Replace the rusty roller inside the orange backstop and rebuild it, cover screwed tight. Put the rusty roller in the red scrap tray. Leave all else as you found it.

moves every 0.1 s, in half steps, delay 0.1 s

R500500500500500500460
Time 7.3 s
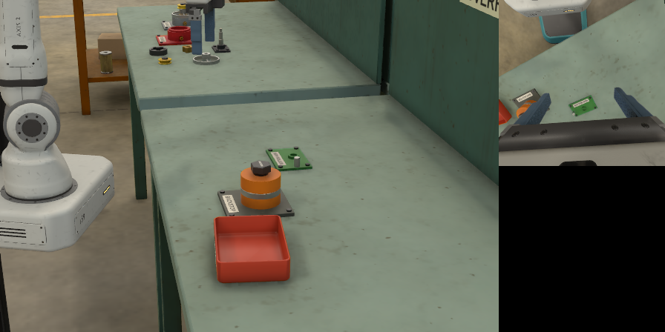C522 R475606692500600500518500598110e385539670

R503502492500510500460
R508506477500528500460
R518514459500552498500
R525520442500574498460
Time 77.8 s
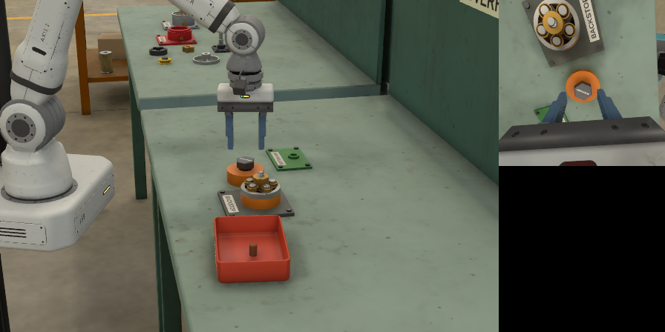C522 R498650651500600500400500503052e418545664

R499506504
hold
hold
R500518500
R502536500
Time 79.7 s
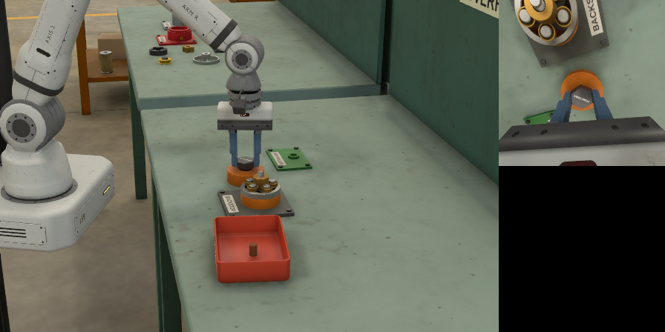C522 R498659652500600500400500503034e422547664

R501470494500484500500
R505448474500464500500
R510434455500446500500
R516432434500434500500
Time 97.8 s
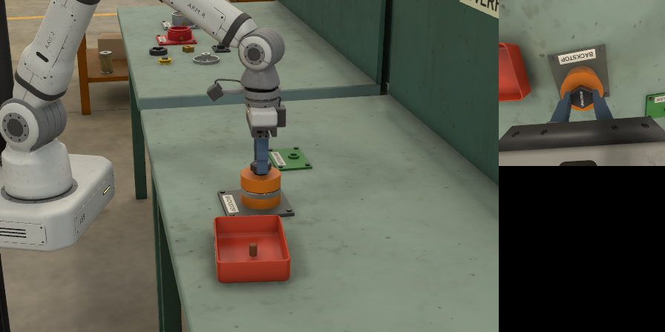C522 R505649621499600500500500600034e427550652

R500500500498616498500
R500500500498614498500
R500500500498614498500
R500500500498614498500
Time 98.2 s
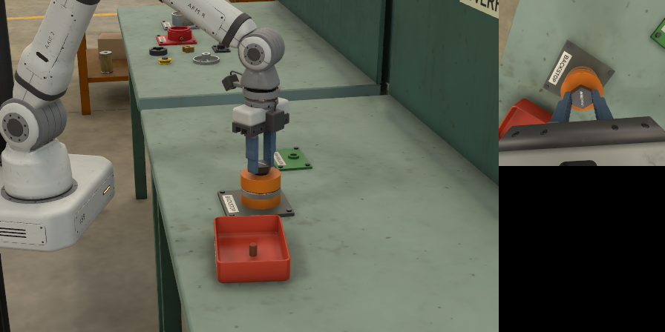C522 R505649621500600500574500567034e427550652

R500500500498616498500
R500500500498616500500
R500500500498614500500
R500500500498614500500
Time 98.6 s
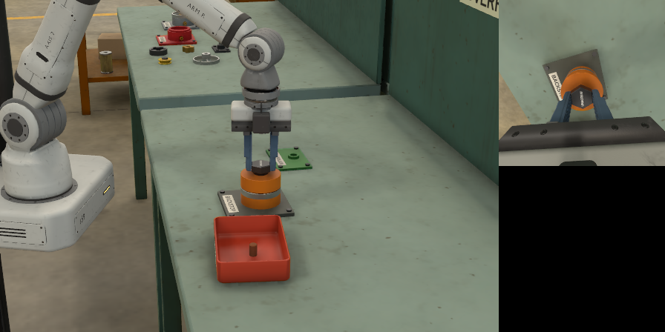C522 R505649621500600501599500490034e427550652

R500500500498614500500
R500500500498616500500
R500500500498616500500
R500500500498614500500
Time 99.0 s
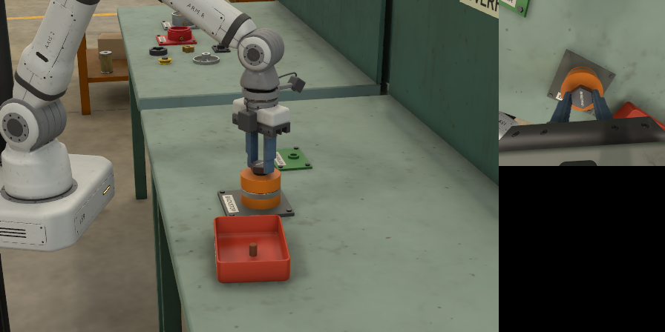C522 R505649621500600501559501420034e427550652

R500500500498606500500
R500500500498592500500
R500500500498556500500
R500500500498522500500
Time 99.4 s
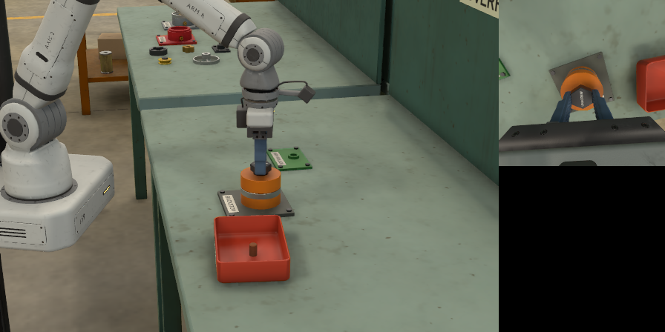C522 R505649621500600501488501401034e427550652

hold
hold
R500500500498500500517
hold
hold
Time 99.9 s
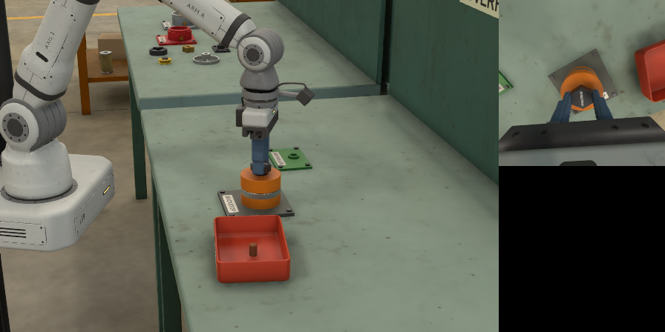C522 R505649621500600501478501402034e427550652

hold
hold
hold
R500500500500494500500
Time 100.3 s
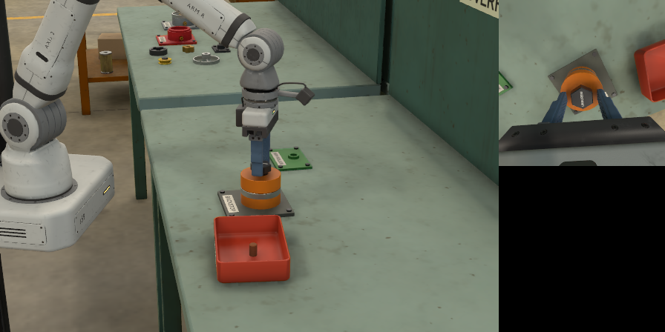C522 R505649621500600500478500402051e427550653

R500500500500466500500
R500500500500434500500
R500500500500408500500
R500500500500396500500
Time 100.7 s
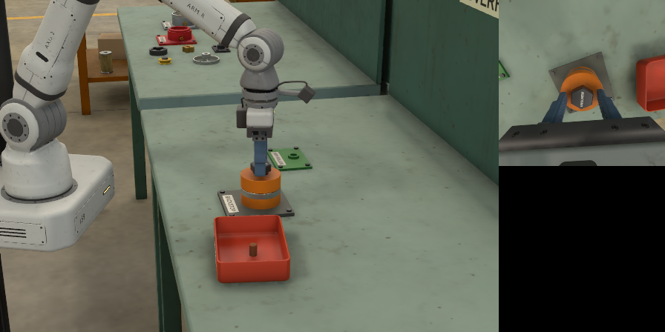C522 R505649621500600500502500400051e427550653

R498500500500390502500
R498498500500390502500
R500498500500388500500
R500500500500388500500
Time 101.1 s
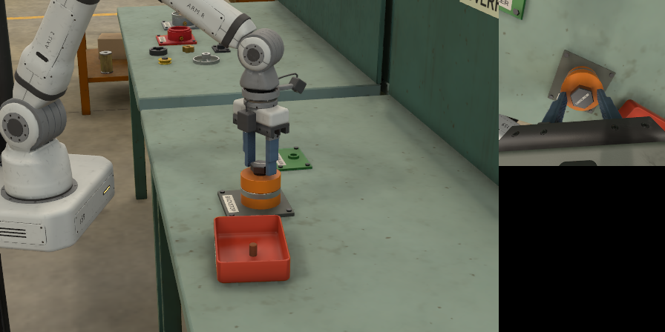C522 R505649621500600500571500430051e427550653

R500500500500390500500
R500500500500390500500
R500500500500388500500
R500500500500388502500
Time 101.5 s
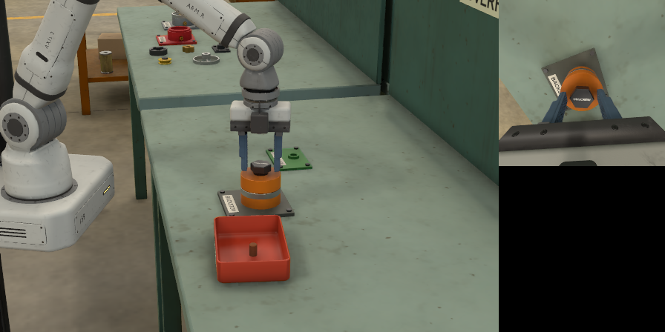C522 R505649621500600500600500503051e427550653

R500500500500390502500
R500500500500390500500
R498498500500396500500
R500498500500408500460
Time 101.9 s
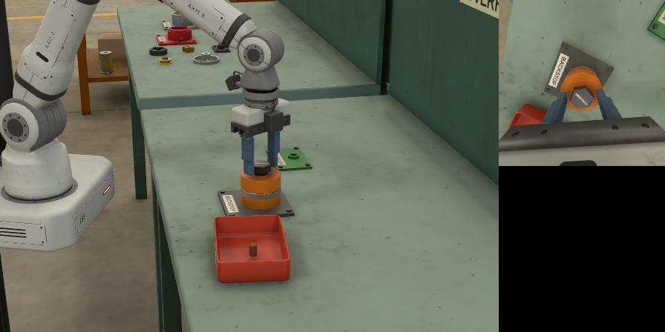C522 R505650621500600500567500574051e427550653

R500500500500436500460
R500500500500462500460
R500500500500484500460
hold
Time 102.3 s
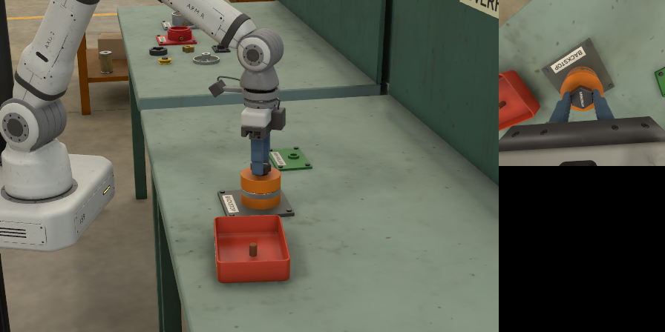C522 R505649621500600500524500597035e427550653

hold
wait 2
R500500500500528500500
R500500500500558500500
R500500500500580500500
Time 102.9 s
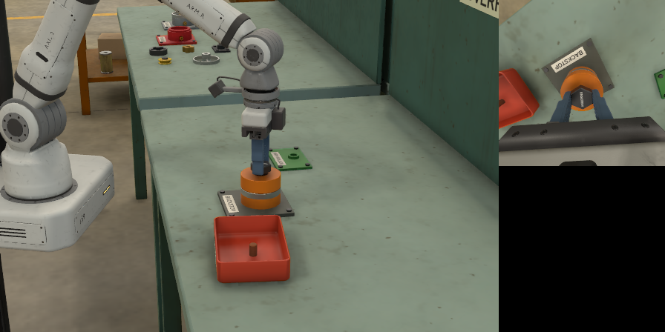C522 R505649621500600500529500596034e427550652

R500500500500590500500
R500500500500594500500
R500500500500596500500
R500500500500596500500
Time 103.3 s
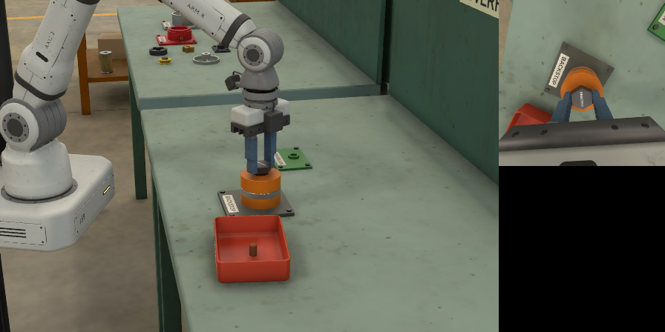C522 R505650621500600500579500561034e427550653

R500500500500594500500
R500500500500584500500
R500500500500574500500
R500500500500564500500
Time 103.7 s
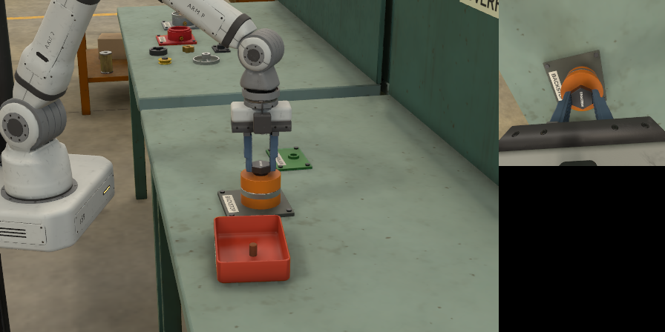C522 R505650621500600500600500499034e427550653

R500500500500552500500
R500500500500542500500
R500500500500534500500
R500500500500520500500
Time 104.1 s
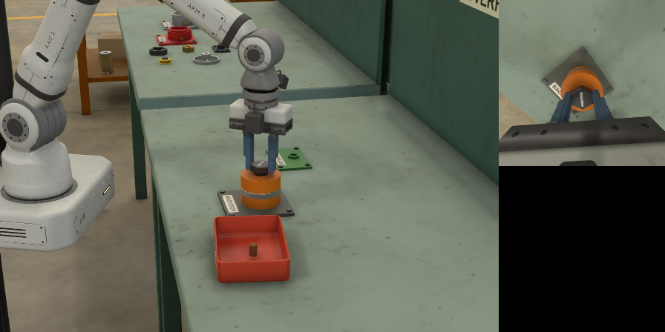C522 R505650621500600500592500460034e427550653

hold
hold
R500500500500532498500
R500500500500564498500
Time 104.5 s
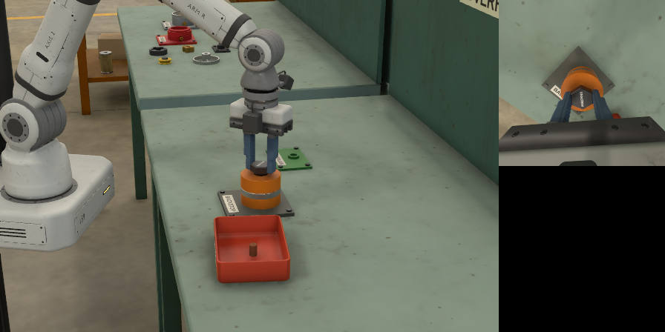C522 R505650621500600500588500452034e427550652

R500500500500572498500
R500500500500562498500
R498500500500538498500
hold
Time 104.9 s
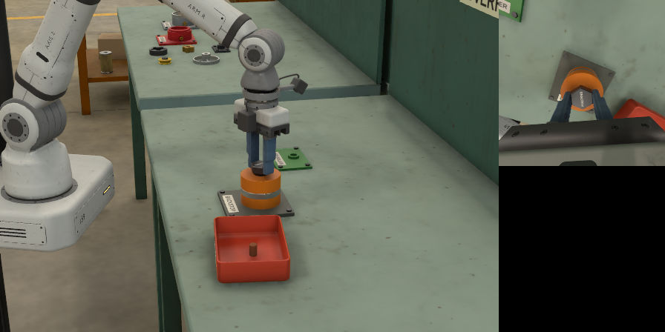C522 R505650621500600500558501418034e427550652

hold
hold
R498500500500532498500
R498500500500564498500
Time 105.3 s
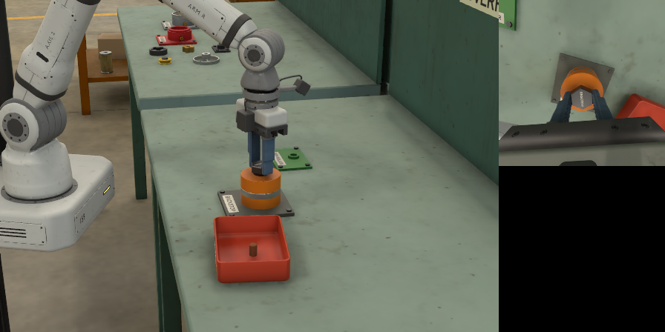C522 R505650621500600500553501415034e427550652

R498500500500572498500
R498500500498564498500
R498500500498540500500
hold
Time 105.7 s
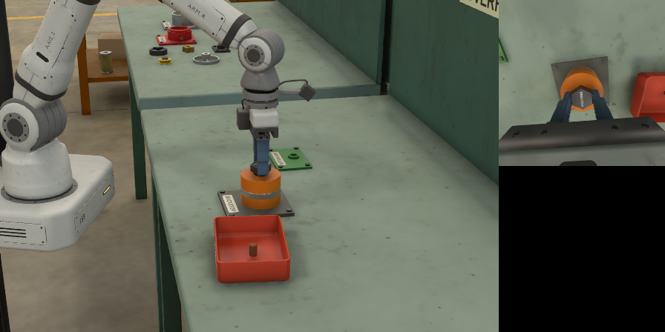C522 R505650621500600500510500400034e427550652

hold
hold
R498500500500518500500
R498500500500532500500
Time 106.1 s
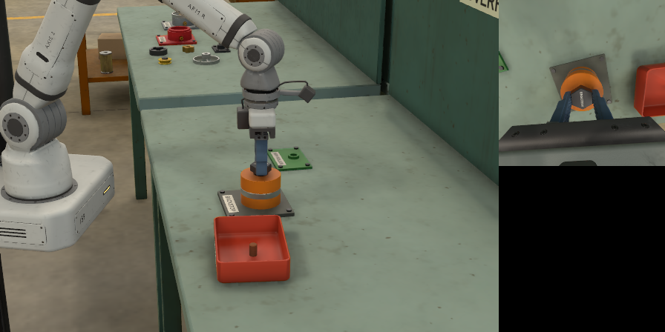C522 R505650621500600500504500400034e427550652

R498500500498536500500
R500500500500534500500
R500500500500528500500
hold
